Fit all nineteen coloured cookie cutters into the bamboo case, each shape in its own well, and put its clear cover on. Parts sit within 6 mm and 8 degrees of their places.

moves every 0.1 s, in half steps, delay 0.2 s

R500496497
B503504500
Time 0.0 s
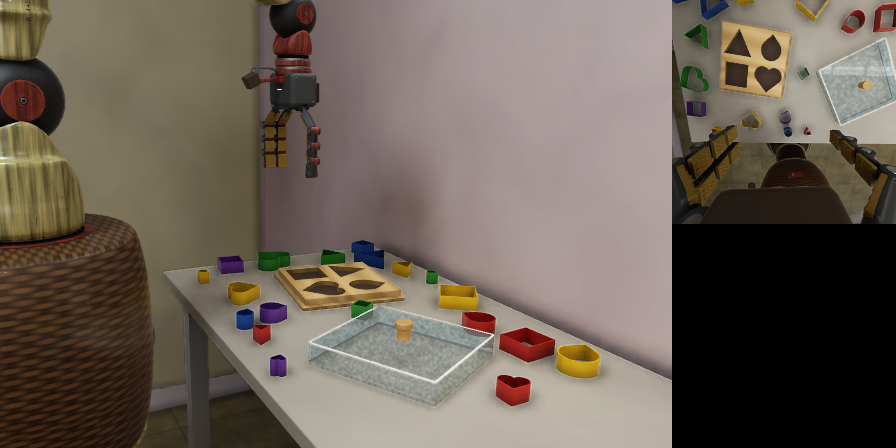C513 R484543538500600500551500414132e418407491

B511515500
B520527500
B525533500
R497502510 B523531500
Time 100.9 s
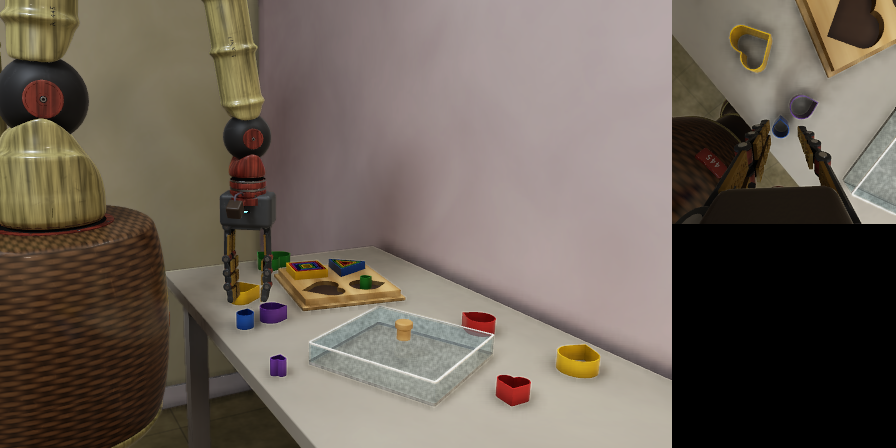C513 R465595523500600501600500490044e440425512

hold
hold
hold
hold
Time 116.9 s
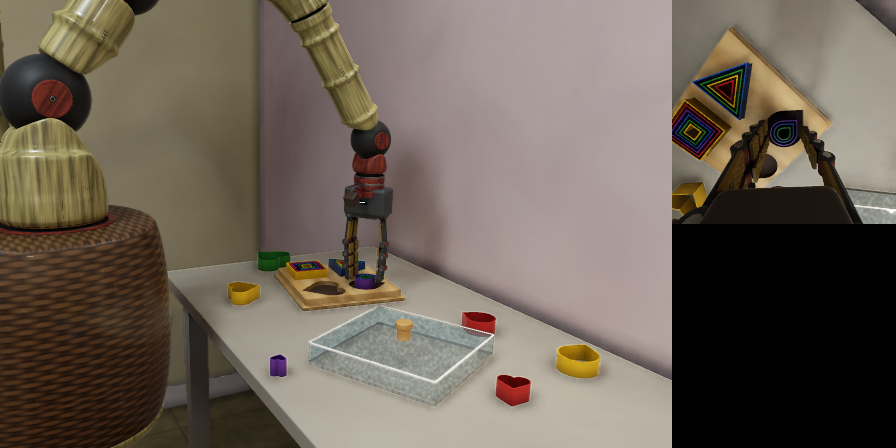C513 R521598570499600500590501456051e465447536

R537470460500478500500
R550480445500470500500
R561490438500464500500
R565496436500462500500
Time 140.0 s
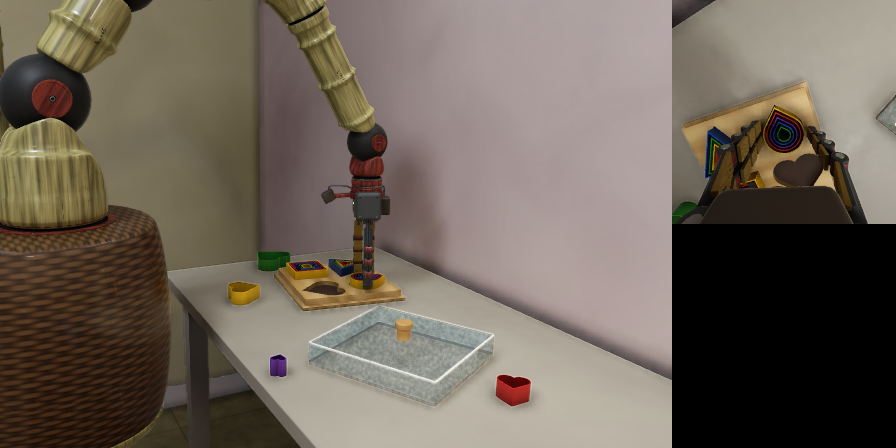C513 R522600570502600500505500400073e464448535

R494468488500504500500
R489468472500514500500
R482470454500522500500
R475480437500530500500
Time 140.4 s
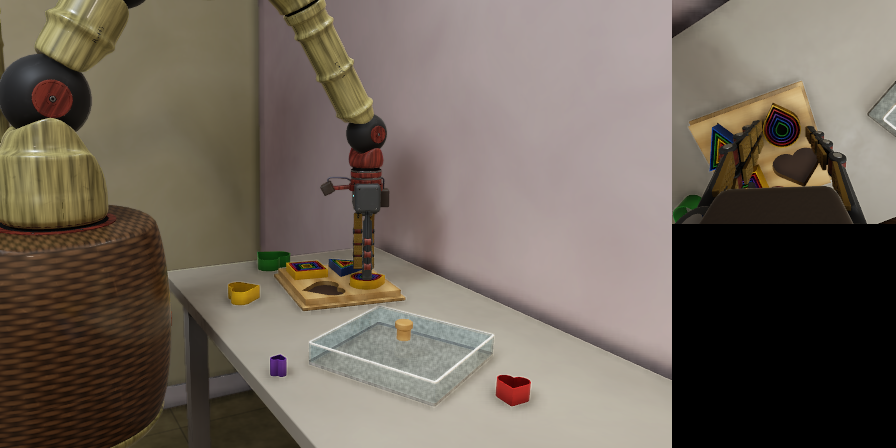C513 R521595569502600500503500400066e462445534

R473490428500536500500
R471496424502538501500
R471496424500538500500
R470498423500538500500
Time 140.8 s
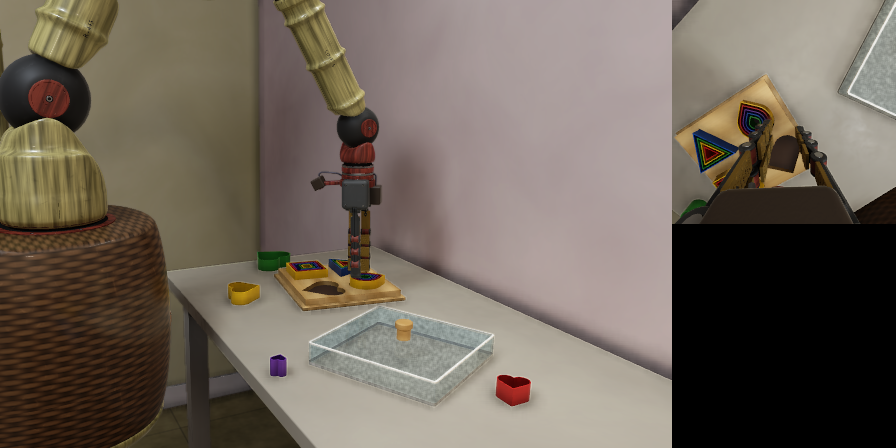C513 R516592556502600500479500402037e459439527

R470498426500538500500
R470496426500538500500
R470496426499538502500
R470498423499538502500
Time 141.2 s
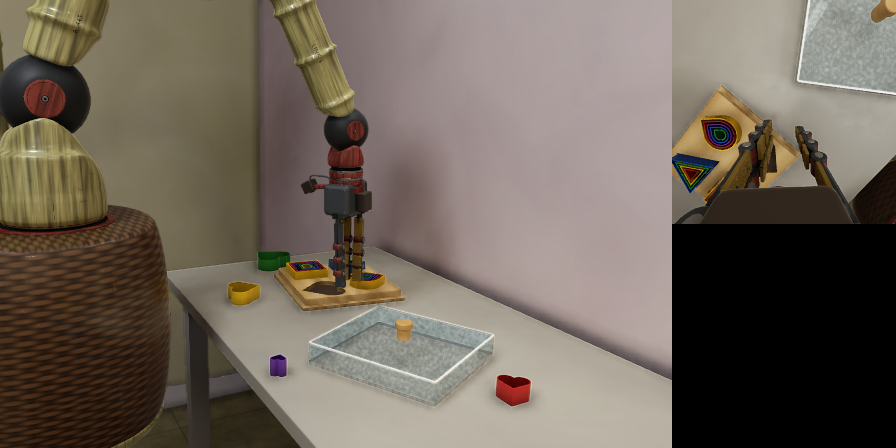C513 R510592540503600500453501412037e457434519

R470498423500538500500
R470496426500538500500
R470496426499538502500
R470498426499538502500
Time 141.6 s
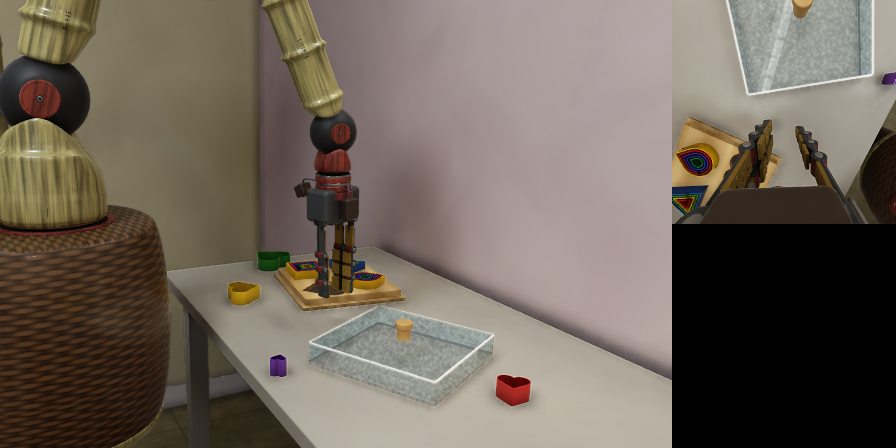C513 R504592524502600500430502428037e454431510

R470498426500538500500
R467496426500538500500
R467496426500538500500
R469498427499538502500
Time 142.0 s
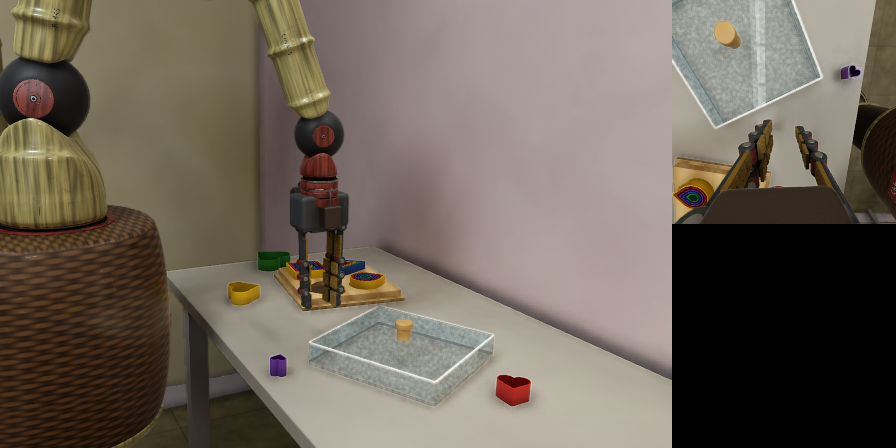C513 R497592509502600501413502451037e452429502

R470498426499538502500
R472498427499538502500
R469498427499536502500
R471502429499536502500
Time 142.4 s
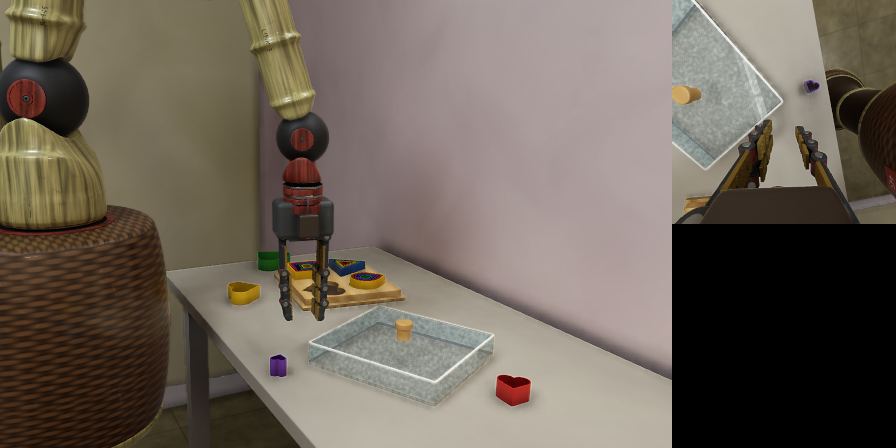C513 R491592493501600501403501477037e449427492

R472508434499534502500
R478514446497528500500
R483516460498522499500
R488512476498514499500
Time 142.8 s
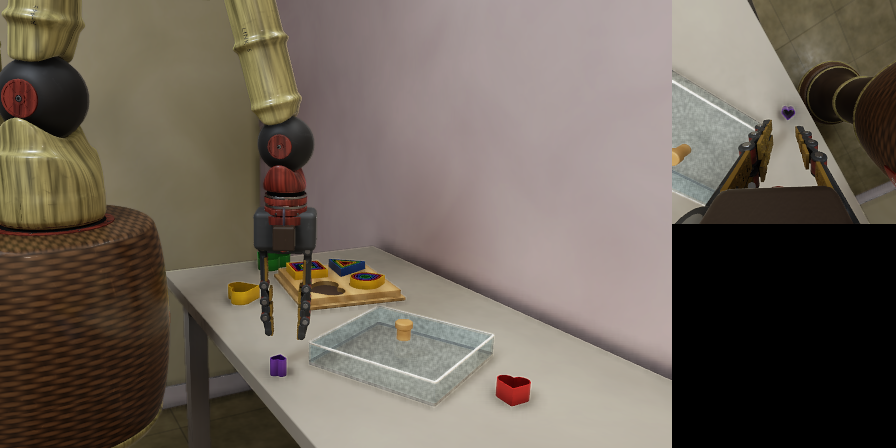C513 R485594478500600501400500503037e448427483

R494506488
R497502498
R497500500
R497498500500500500500
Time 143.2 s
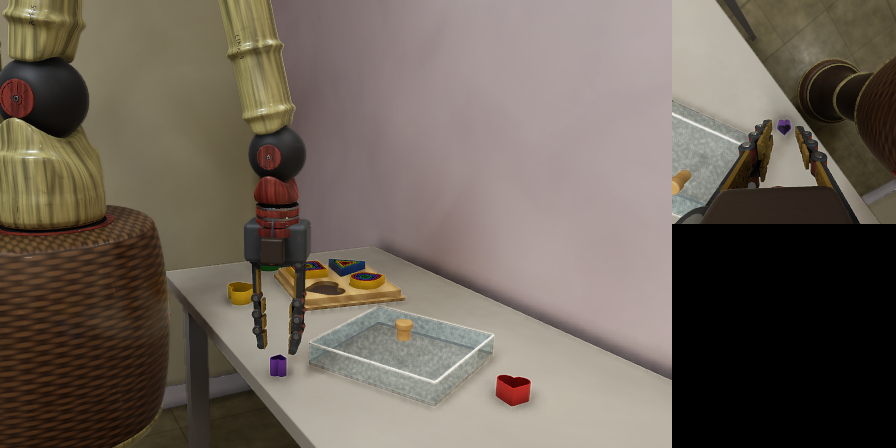C513 R483597473501600500401501511037e449428479

hold
hold
hold
hold
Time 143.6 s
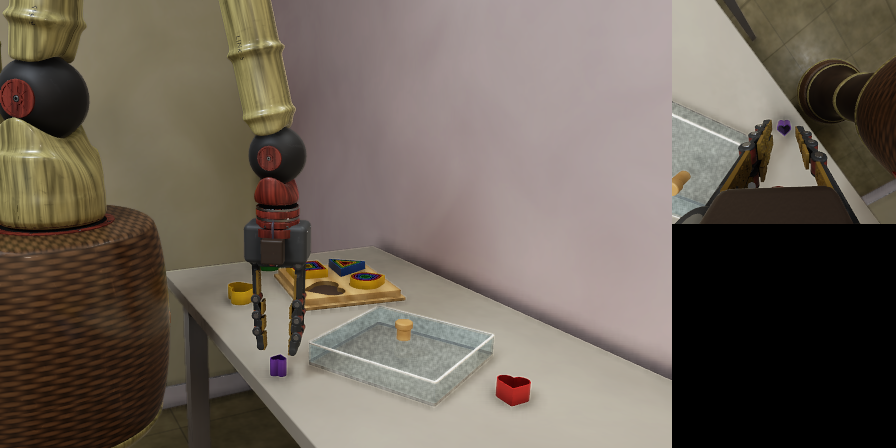C513 R483597473501600500401501511037e449429479

hold
R495498504
hold
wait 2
R499504502
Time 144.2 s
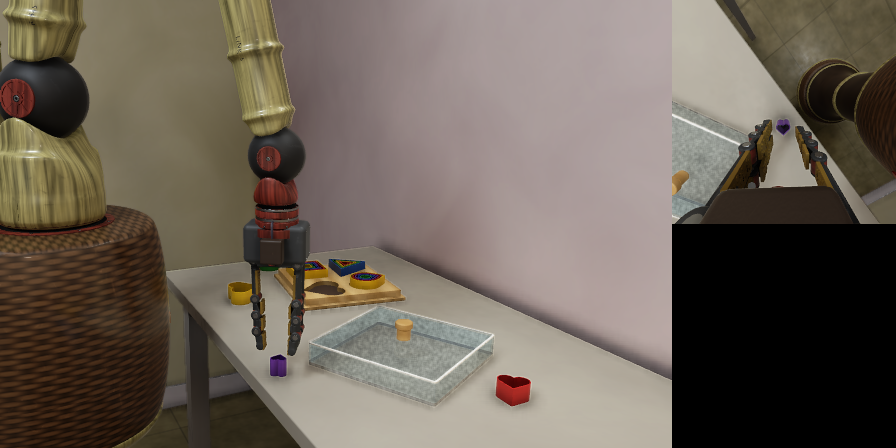C513 R483597474501600500401501511037e449429480

R499514502
R497522500
R497526500
R497520500
R497514500
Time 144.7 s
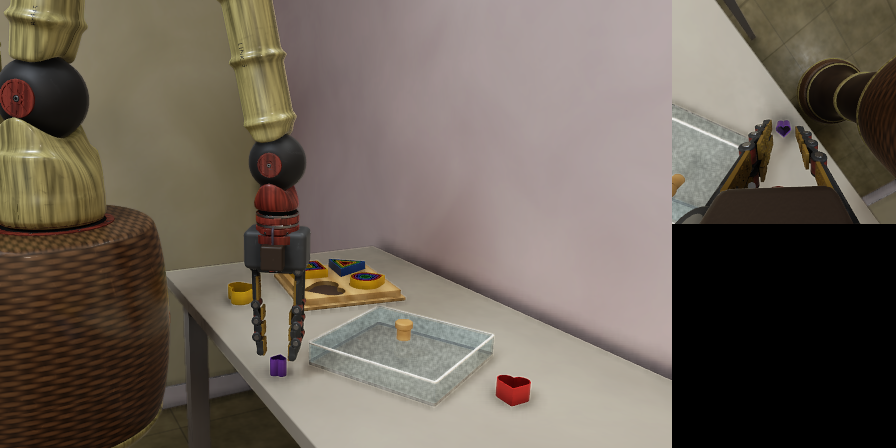C513 R483600474500600500401500511037e452431479

hold
hold
hold
R497498500500500500485
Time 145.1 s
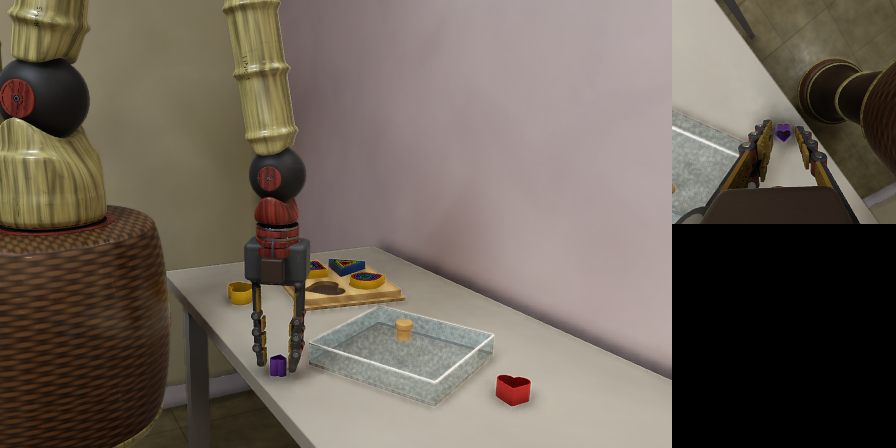C513 R483604474501600500401500511037e455434479

hold
hold
hold
hold
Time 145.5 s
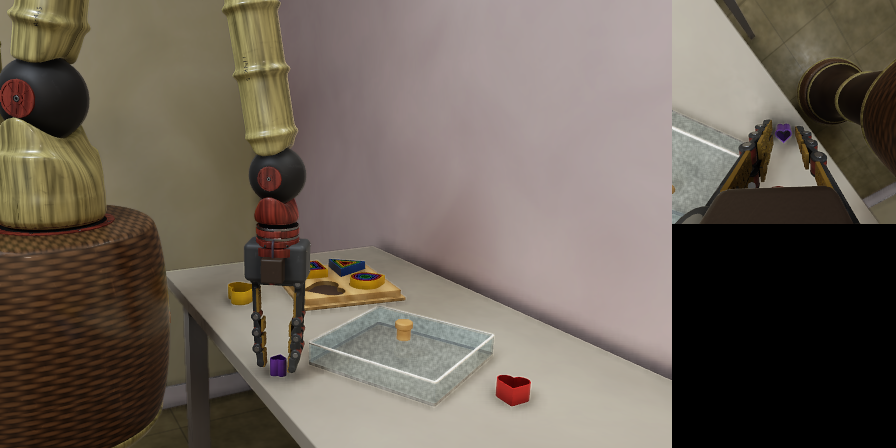C513 R483604474500600500401500511034e455434479

hold
R497492500
R497482500500500500496
R497468500
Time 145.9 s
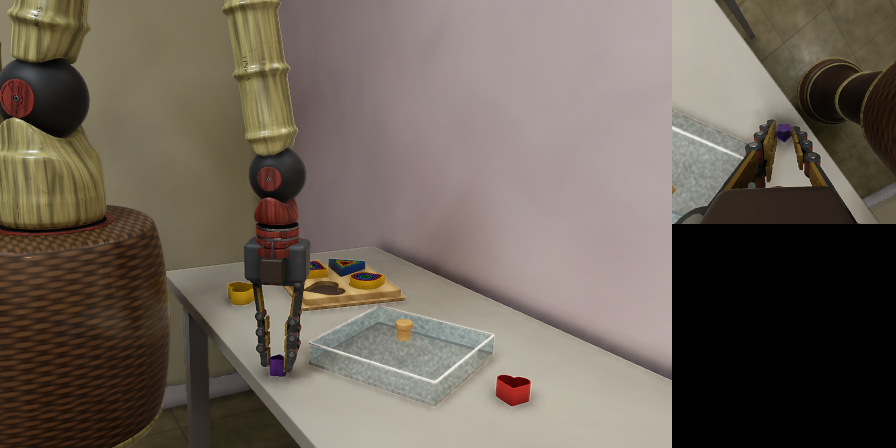C513 R483604474500600500401500511025e455434479

R499456502
R498450509500494500500
R500448520500486500500
R504454535500478500500
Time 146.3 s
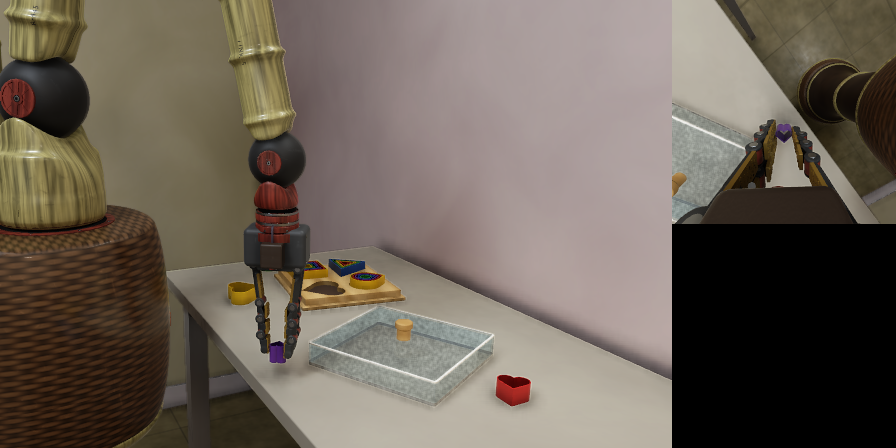C513 R483597474501600500401501511025e451430479

R509464549500470500500
R510478557500464500500
R509490559502460501500
R509496559502460501500
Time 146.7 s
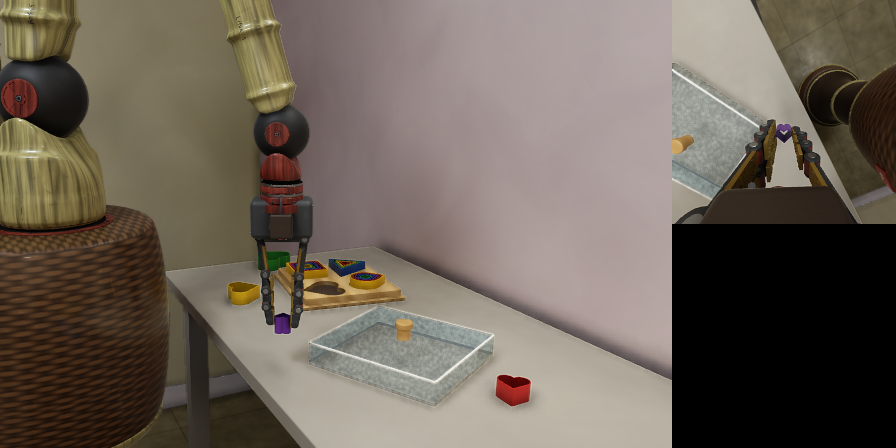C513 R485589482501600500400501493024e444423485

R510498560503460500500
R509498562503460500500
R508496560501460498500
R509496559501460498500
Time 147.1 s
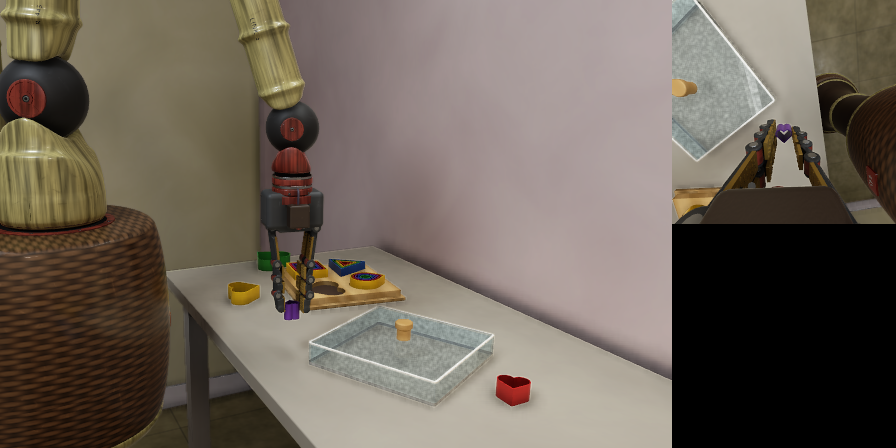C513 R487588495500600500407500464024e445423492

R510498560503460500500
R510498560502462501500
R510498560502462501500
R510498560503460500500
